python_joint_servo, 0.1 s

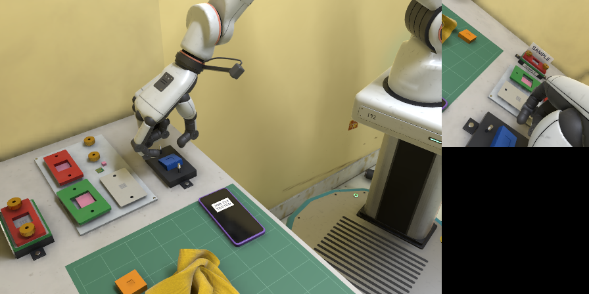R joints 41 29 108 56 21 -88, 583 -344 849, 0 0 -100, 98 -22 0, 28, tips 23 33 154, 23 101 156, 9 63 98, -14 58 86, -31 57 78. Torso joints 503. Camera 1086 258 1449, -60 -53 -60, -66 75 0
arm.servo_j([0.709, 0.501, 1.893, 0.971, 0.372, -1.538])
arm.gripper.move(0.028)
arm.move_thumb(0.023, 0.033, 0.154)
arm.move_index(0.023, 0.101, 0.156)
arm.move_middle(0.009, 0.063, 0.098)
arm.move_ring(-0.014, 0.058, 0.086)
arm.move_little(-0.031, 0.057, 0.078)
torso.move(0.503)

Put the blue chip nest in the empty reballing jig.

arm.servo_j([0.709, 0.502, 1.891, 0.966, 0.374, -1.533])
arm.move_index(0.023, 0.100, 0.156)
arm.move_middle(0.008, 0.062, 0.105)
arm.move_ring(-0.014, 0.058, 0.092)
arm.move_little(-0.031, 0.058, 0.082)
